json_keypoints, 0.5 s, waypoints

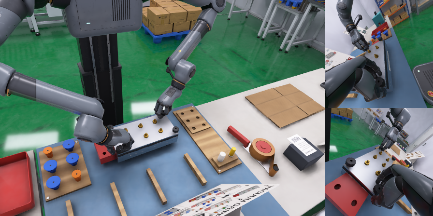R 423 -81 97, 0 0 -100, -14 99 0, 35, tips 17 21 124, 26 72 125, 6 72 125, -13 40 66. L 306 176 101, -1 0 -100, -39 92 1, 36, tips 17 -20 123, 26 -73 124, 6 -73 124, -13 -40 66. Base. Camera 937 -230 821, -62 39 -68, 46 88 9
{"right": {"points": [423.1, -80.8, 217.3, 427.0, -108.2, 97.3, 419.3, -53.8, 97.2], "thumb": [16.8, 20.8, 123.7], "index": [25.9, 72.5, 124.7], "middle": [5.6, 72.2, 124.9], "ring": [-13.1, 40.0, 66.4]}, "left": {"points": [307.5, 175.8, 220.8, 295.2, 201.8, 101.0, 316.9, 150.3, 100.7], "thumb": [17.1, -20.4, 123.2], "index": [25.9, -72.7, 124.0], "middle": [5.6, -72.8, 124.4], "ring": [-13.1, -39.8, 66.1]}, "base": [0.0, 0.0, 0.000]}

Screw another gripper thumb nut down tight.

{"right": {"points": [422.8, -79.1, 219.5, 446.6, -94.3, 99.7, 399.4, -66.0, 99.4], "thumb": [16.8, 20.2, 123.7], "index": [26.1, 71.7, 124.7], "middle": [5.6, 72.1, 125.0], "ring": [-13.2, 40.0, 66.1]}, "left": {"points": [306.9, 174.6, 221.0, 279.9, 181.6, 101.0, 333.7, 166.0, 101.1], "thumb": [17.1, -20.9, 123.2], "index": [25.8, -72.8, 124.0], "middle": [5.6, -72.9, 124.3], "ring": [-13.2, -39.8, 66.0]}}
